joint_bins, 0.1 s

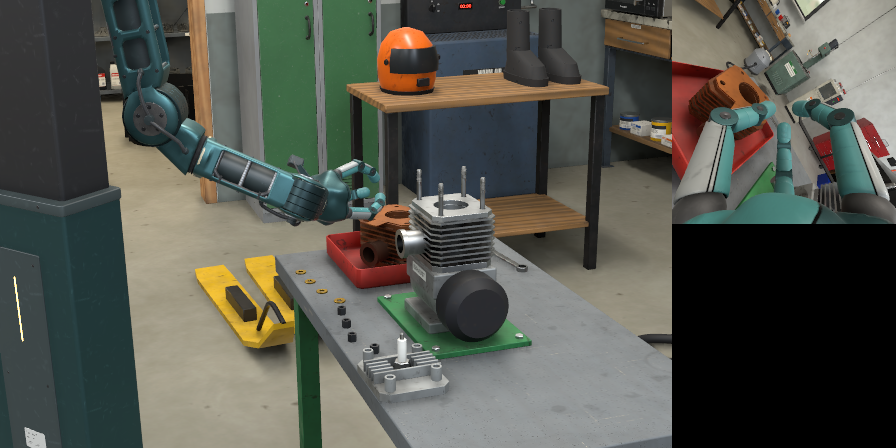R joints 57 0 65 75 -77 -38, 457 -198 174, 98 -19 -8, -14 -90 41, 24, tips 0 -20 152, 18 10 153, -17 10 153. Torso joints 829. Base. Camera -1030 -1163 664, 78 55 -30, 57 -82 -3

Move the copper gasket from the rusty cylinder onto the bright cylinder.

127 130 113 134 132 106 42 128 128 128 128 128 128 128 128 128 128 128 128 128
